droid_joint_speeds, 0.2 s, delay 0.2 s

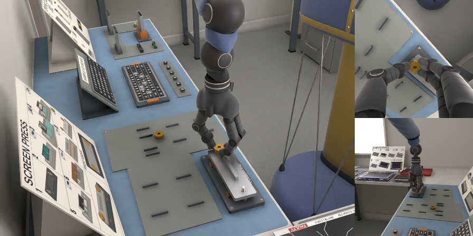R joints 100 4 -112 88 -69 11 57, 754 151 55, 0 0 -100, -46 89 0, 16, tips 0 -20 175, 15 19 177, -15 19 177. Torso joints 688. Camera 1212 802 703, -38 -73 -57, -86 50 -7

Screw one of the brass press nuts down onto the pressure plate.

[-0.05, 0.04, 0.10, 0.03, -0.07, -0.10, 0.60, 0.99, 0.000, 0.000, 0.000, 0.000, 0.000, 0.000, 0.000, 0.000, 0.000, 0.000]
